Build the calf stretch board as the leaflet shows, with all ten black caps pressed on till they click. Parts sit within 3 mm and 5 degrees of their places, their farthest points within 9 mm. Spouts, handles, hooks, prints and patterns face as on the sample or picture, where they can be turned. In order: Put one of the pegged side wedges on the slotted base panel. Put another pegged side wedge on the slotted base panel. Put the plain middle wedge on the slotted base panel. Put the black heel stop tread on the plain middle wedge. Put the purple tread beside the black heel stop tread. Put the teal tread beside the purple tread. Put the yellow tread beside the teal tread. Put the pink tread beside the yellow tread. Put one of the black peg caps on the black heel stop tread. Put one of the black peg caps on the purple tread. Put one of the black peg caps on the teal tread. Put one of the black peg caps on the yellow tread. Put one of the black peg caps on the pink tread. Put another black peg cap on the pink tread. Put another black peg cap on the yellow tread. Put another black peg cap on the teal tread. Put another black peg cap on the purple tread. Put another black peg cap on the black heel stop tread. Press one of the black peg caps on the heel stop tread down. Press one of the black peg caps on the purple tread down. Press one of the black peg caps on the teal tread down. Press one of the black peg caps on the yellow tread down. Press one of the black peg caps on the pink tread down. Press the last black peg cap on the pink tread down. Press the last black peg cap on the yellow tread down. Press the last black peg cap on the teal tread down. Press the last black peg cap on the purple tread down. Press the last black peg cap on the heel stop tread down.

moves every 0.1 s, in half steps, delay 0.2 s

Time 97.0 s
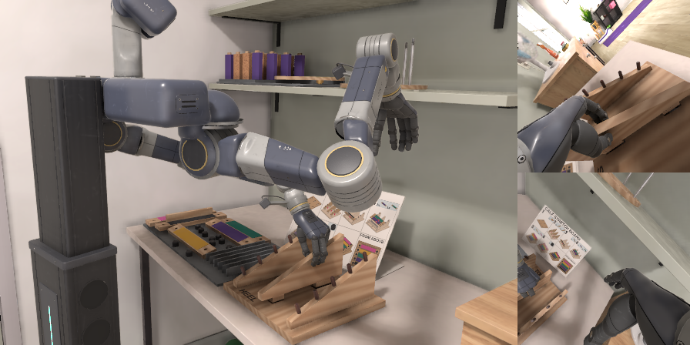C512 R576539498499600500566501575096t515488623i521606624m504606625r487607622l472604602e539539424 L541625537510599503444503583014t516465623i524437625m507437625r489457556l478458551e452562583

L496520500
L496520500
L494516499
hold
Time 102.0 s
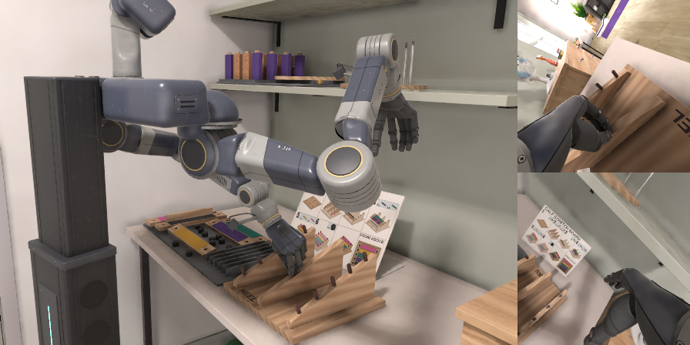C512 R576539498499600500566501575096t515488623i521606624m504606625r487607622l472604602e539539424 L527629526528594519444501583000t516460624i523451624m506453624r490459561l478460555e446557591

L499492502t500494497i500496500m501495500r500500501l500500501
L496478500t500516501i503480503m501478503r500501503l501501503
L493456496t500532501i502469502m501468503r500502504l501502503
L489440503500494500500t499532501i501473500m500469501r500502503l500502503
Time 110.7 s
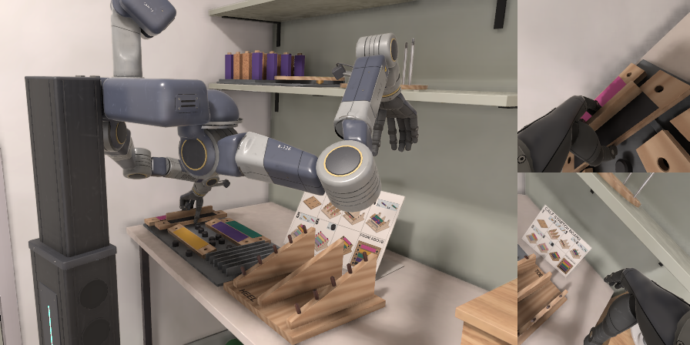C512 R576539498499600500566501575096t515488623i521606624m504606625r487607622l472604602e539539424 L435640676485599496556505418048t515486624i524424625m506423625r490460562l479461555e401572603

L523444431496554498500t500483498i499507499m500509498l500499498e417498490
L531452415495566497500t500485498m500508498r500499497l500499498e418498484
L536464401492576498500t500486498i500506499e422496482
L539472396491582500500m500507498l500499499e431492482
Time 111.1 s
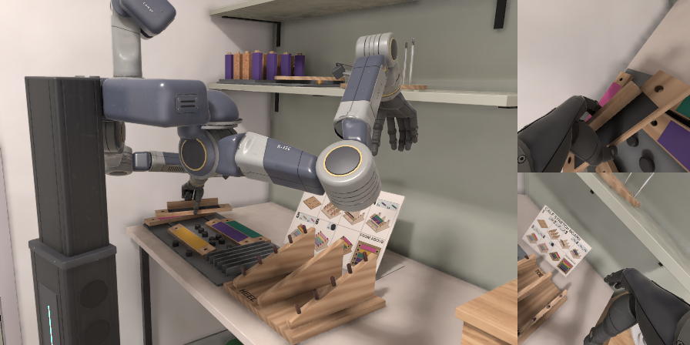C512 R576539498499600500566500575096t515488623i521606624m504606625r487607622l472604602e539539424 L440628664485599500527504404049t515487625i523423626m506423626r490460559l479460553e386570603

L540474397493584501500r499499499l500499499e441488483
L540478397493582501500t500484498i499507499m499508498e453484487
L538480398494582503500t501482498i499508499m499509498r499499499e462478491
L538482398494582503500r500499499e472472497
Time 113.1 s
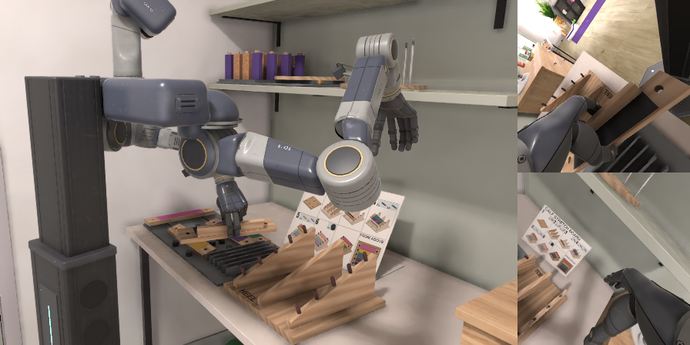C512 R576539498499600500566501575096t515488623i521606624m504606625r487607622l472604602e539539424 L483610554505597525466478591049t515487625i523423625m506423626r490457556l478459551e407547610

L538492402505580498500e625500443
L537498404505580498500e617502432
L538504405505580496500t500483498e609502422
L541514409505580496500e602504409
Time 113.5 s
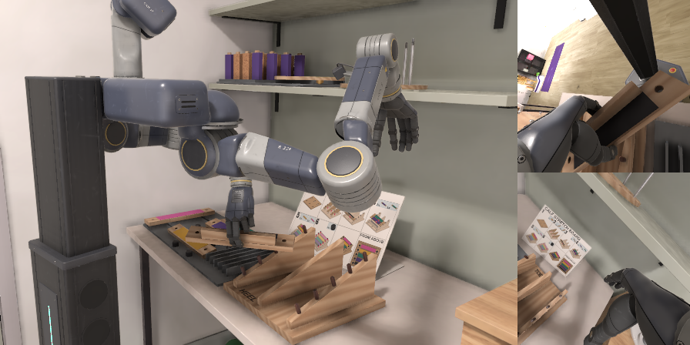C512 R576539498499600500566501575096t515488623i521606624m504606625r487607622l472604602e539539424 L492608533519596521525474593049t515487625i523423625m506423626r490457556l478459551e435547601

L544532419505576496500e589510404
L546560443503560495500
L538576470502540496500
L525566495501520498500
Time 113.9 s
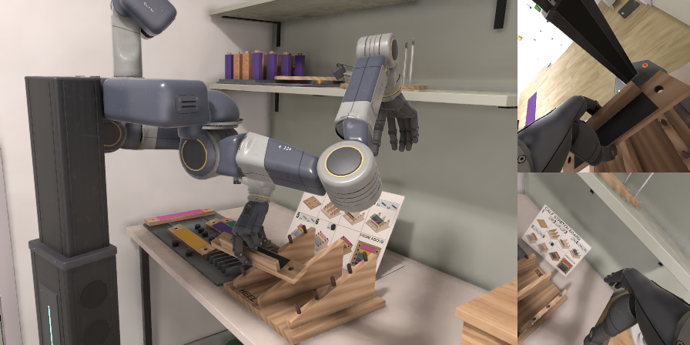C512 R576539498499600500566501575096t515488623i521606624m504606625r487607622l472604602e539539424 L502614514531595510571470564049t515487625i523423625m506423626r490457556l478459551e457548582

L512544506
L503520506
hold
hold
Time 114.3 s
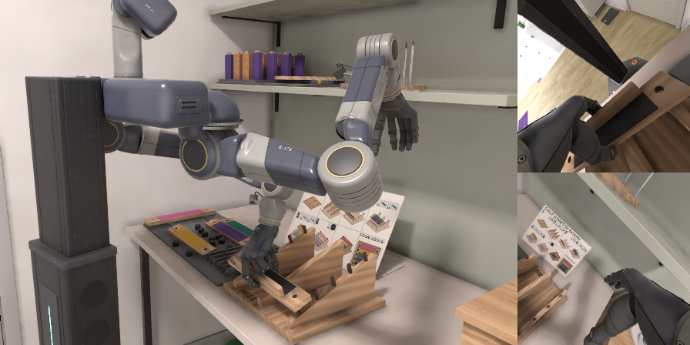C512 R576539498499600500566501575096t515488623i521606624m504606625r487607622l472604602e539539424 L508627513532594506578469554049t515487625i523423625m506423626r490457556l478459551e462555573

hold
hold
hold
L497496501
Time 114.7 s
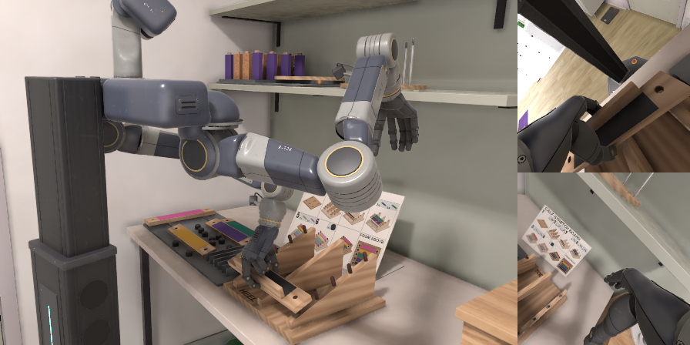C512 R576539498499600500566500575096t515488623i521606624m504606625r487607622l472604602e539539424 L508627512533594506578469554049t515487625i523423625m506423626r490457556l478459551e461556573

hold
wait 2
L496502500498500499500
L496506500
L496512503498500499500e501502498
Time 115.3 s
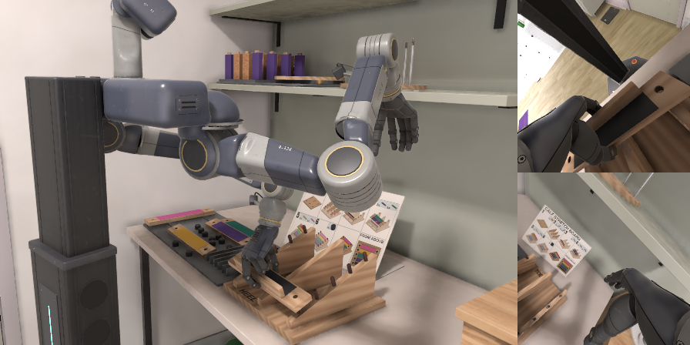C512 R576539498499600500566500575096t515488623i521606624m504606625r487607622l472604602e539539424 L508627512533594506578469554049t515487625i523423625m506423626r490457556l478459551e461556573

L500516504
L504518505
L504520505
L504522505
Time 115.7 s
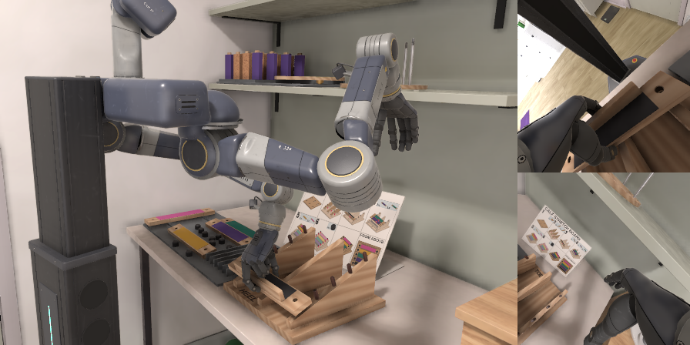C512 R576539498499600500566500575096t515488623i521606624m504606625r487607622l472604602e539539424 L508630513533594505578470555049t515487625i523423625m506423626r490457556l478459551e461557573

L504520505
L501510503
hold
L496498500501500498500
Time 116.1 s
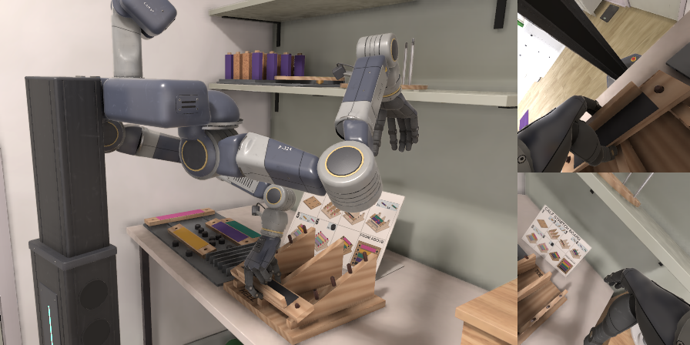C512 R576539498499600500566501575096t515488623i521606624m504606625r487607622l472604602e539539424 L510635514533594505578470555049t515487625i523423625m506423626r490457556l478459551e461559572

hold
hold
L500500500t501487498i500506499m500507498
Lt500496500i500502500m500503500
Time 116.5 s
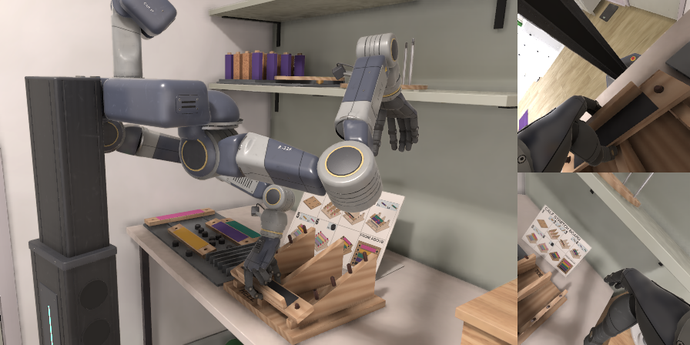C512 R576539498499600500566500575096t515488623i521606624m504606625r487607622l472604602e539539424 L510635514534594505578469554049t515487625i523423625m506423626r490457556l478459551e461559572

Lt500501500i500499500m500499500
L496496500t500502500i500498500m500498500
Lt500503500i500496500m500496500
L498496499t500504500i500496500m500496500
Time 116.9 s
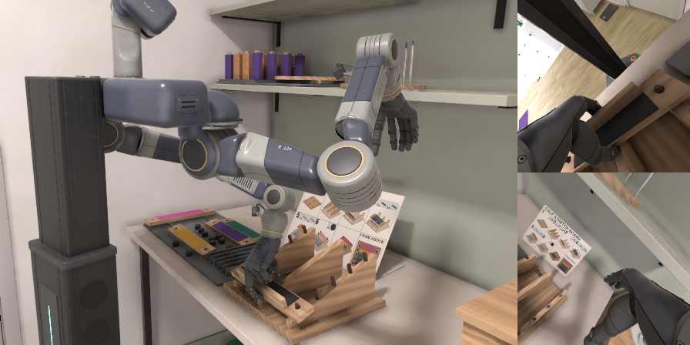C512 R576539498499600500566500575096t515488623i521606624m504606625r487607622l472604602e539539424 L510635514534594505578469554051t515488625i524422626m506422626r490457556l478459551e461560572

L496494498t500503500i500495500m500495500r500500503l500500503
L495490497t500501500r500501504l500501503
L489472494r500502507l501502506
L480450494500498500500r500501504l500501504e499474515
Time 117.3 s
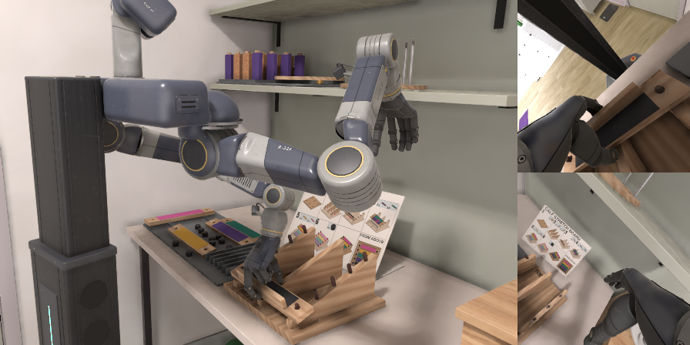C512 R576539498499600500566501575096t515488623i521606624m504606625r487607622l472604602e539539424 L510634514534594505578469554060t515492625i524417626m506416626r490458558l478459552e461559572

L469430511498482504500r500499503l500500503e486464540
L463422537496462507500r500500502l500500502e468466562
L462440568493442510500r500500502e442482580
L468466592490428511500e421498585
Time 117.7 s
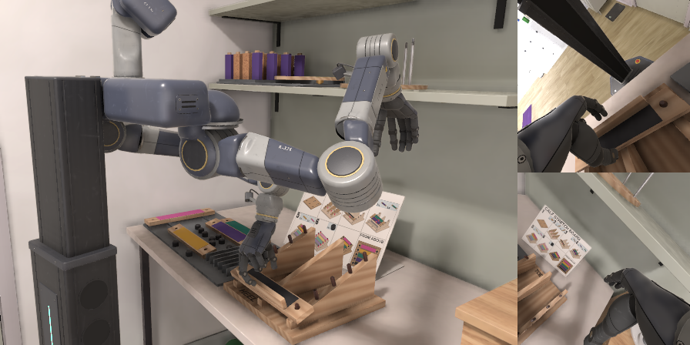C512 R576539498499600500566500575096t515488623i521606624m504606625r487607622l472604602e539539424 L505623515532595508573471562061t515492625i524416626m506415626r490458563l478460557e460554577

L472488605488422510500r500501501l501500501e405510583
L474498606488420510500r500501501e397516572
L476504607486422509500r500501501e392518561
L477508610486422506500e385516551
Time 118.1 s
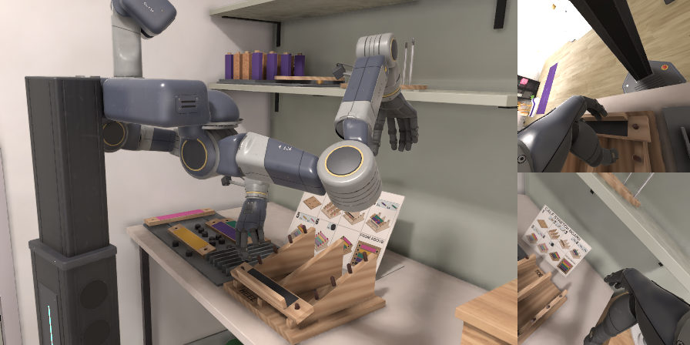C512 R576539498499600500566501575096t515488623i521606624m504606625r487607622l472604602e539539424 L498616536519597514532480593061t515492625i524416626m506415626r490459565l479461559e443553595

L477512612485422503500e383520538
L477514612484422501500e386524524
L477516612486424497500e390524512
L477516612487424495500e393522502
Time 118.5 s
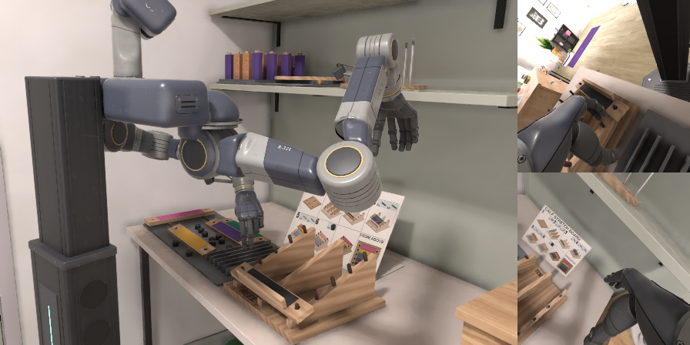C512 R576539498499600500566500575096t515488623i521606624m504606625r487607622l472604602e539539424 L494618560507599510474492596061t515492625i524416626m506415626r490460566l479460559e418557606

L477516612488424494500e402522494
L477516612488424494500e410522487
L477516612489422492500e417520481
L476516611492422489500e426518477
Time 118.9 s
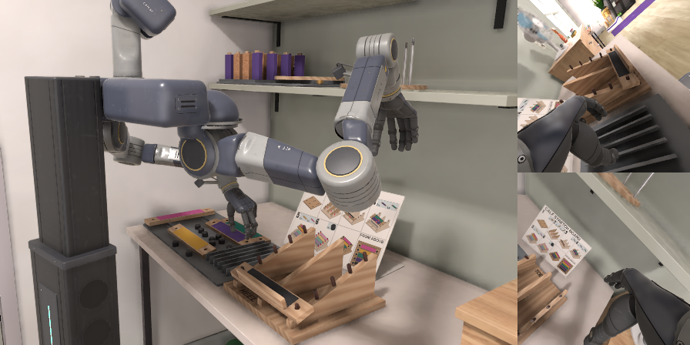C512 R576539498499600500566500575096t515488623i521606624m504606625r487607622l472604602e539539424 L489622584507600503425503567061t515492625i524416626m506415626r490460566l479460559e394562607

L477518610493424487500e438516476
L477520610494424486500e450514479
L475522609497424485500
L476522607498424486500
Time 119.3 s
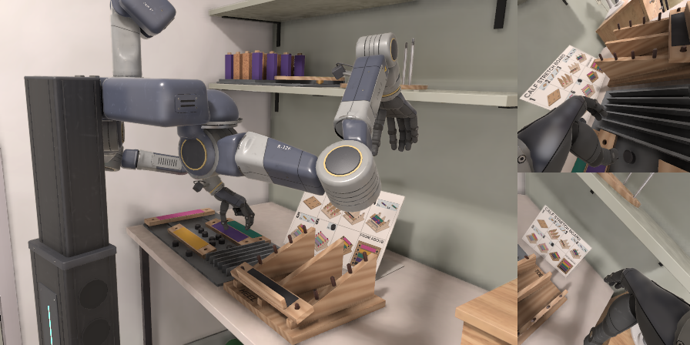C512 R576539498499600500566500575096t515488623i521606624m504606625r487607622l472604602e539539424 L485625605513599501403513521061t515492625i524416626m506415626r490460566l479460559e378566602

L478524602500428487500
L484526591505434487500
L486532565505452491500
L490534536502474496500
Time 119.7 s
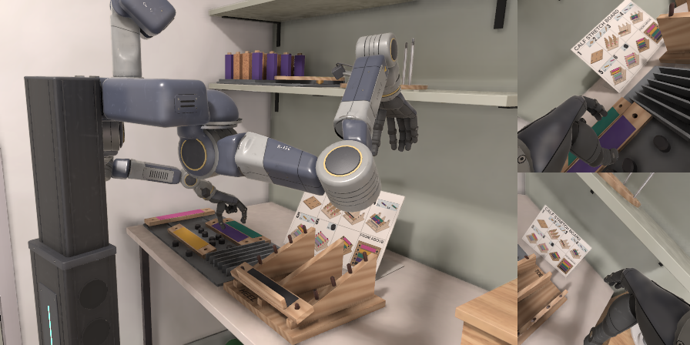C512 R576539498499600500566500575096t515488623i521606624m504606625r487607622l472604602e539539424 L480631632522597510411524460061t515492625i524416626m506415626r490460566l479460559e371573596

L497520514503488499500
L499506502
L499500497
hold
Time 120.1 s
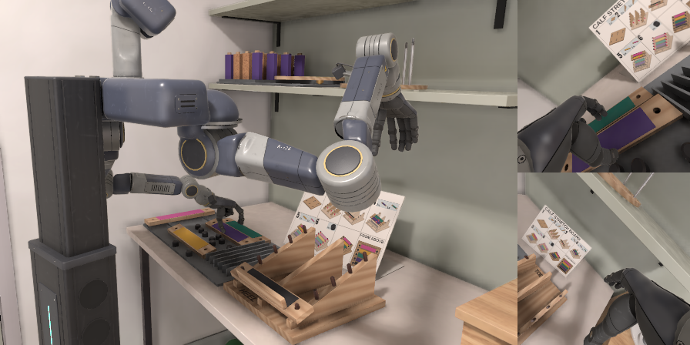C512 R576539498499600500566501575096t515488623i521606624m504606625r487607622l472604602e539539424 L479637639523596515421527445061t515492625i524416626m506415626r490460566l479460559e374585588

hold
hold
hold
L499500497
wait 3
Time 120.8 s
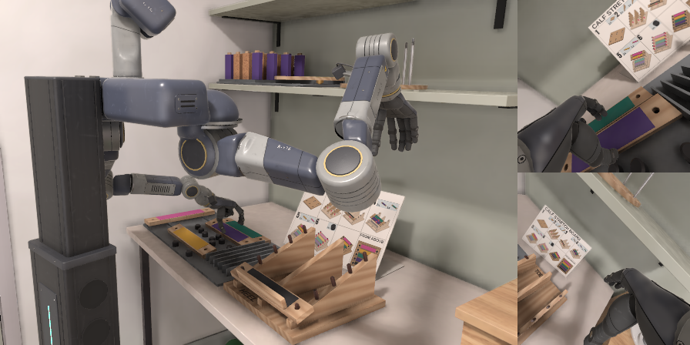C512 R576539498499600500566501575096t515488623i521606624m504606625r487607622l472604602e539539424 L479637639522596516421528445061t515492625i524416626m506415626r490460566l479460559e374586588

L496516498
L496532498497502501500
L496532498
L497522501500500500500
hold
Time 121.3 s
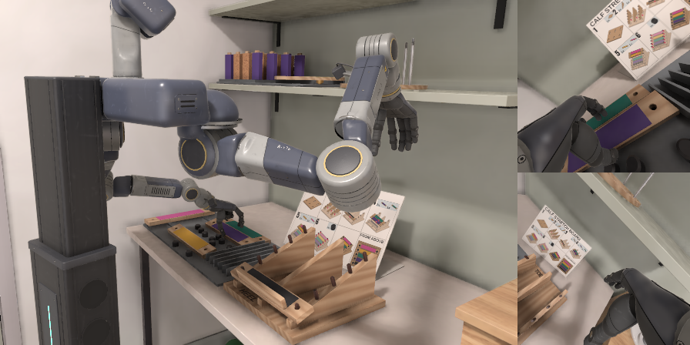C512 R576539498499600500566500575096t515488623i521606624m504606625r487607622l472604602e539539424 L479640638522596515421527445061t515492625i524416626m506415626r490460566l479460559e374587587

L498502499
hold
Lt501499500
Lt501497500i500504500m500505500
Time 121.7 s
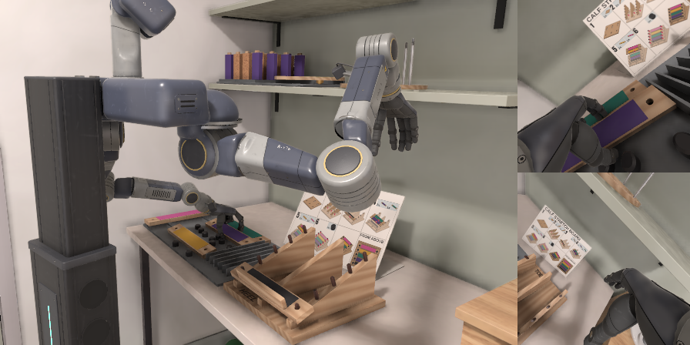C512 R576539498499600500566500575096t515488623i521606624m504606625r487607622l472604602e539539424 L479643638522596515421527445061t515492625i524416626m506415626r490460566l479460559e375587587

Lt501490500i500505500
Li500505500m500505500
Lt500496500i500505500m500506500
Lt500497500i500502500m500503499
Lt501484497i499508499m500508497r500499498l500500499
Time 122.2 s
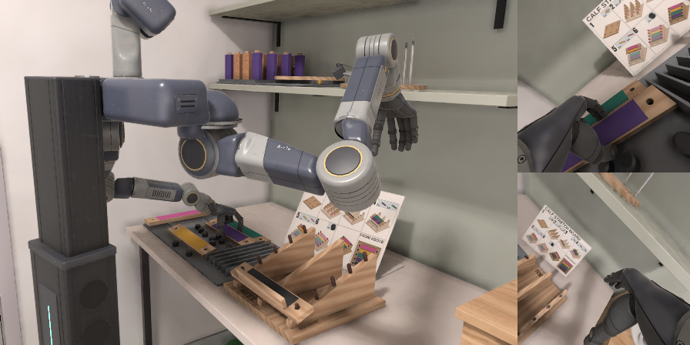C512 R576539498499600500566501575096t515488623i521606624m504606625r487607622l472604602e539539424 L479644639522596515421527445051t515486625i524420626m506421626r490460566l479460559e375587587

Lt502471494i499513498m500513496r500500497l500500497
Lt502469492i499514497m500515496
L498494499i499516497m500516496r500500497
L498472499t502473494i499514498m499515497r500500497l501499498
L498444499t502475494i499513498m499514497l501499498
L501412489t501477495i499512498m499512497r500500497l501499498
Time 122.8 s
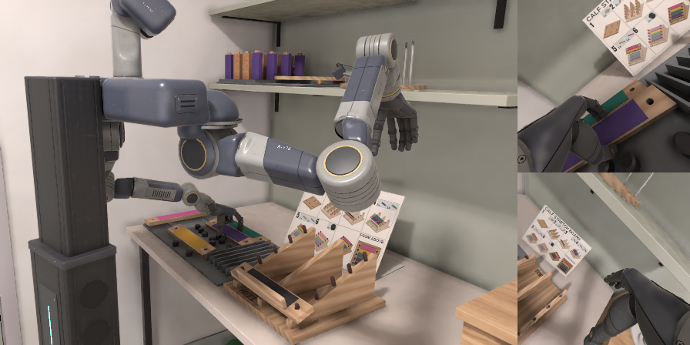C512 R576539498499600500566501575096t515488623i521606624m504606625r487607622l472604602e539539424 L479644638522596515421527445048t515484624i524421625m507421625r490460562l479460556e375587587

L507392474t501480496i499510499m500510497l500500498e488474519
L516398443501500498500t501482497i499509499m500509498r500499497l500500498e495488509
L526418412t501484497i499508499m500508498l500500498e510512494
L535442390501500498500e524530483
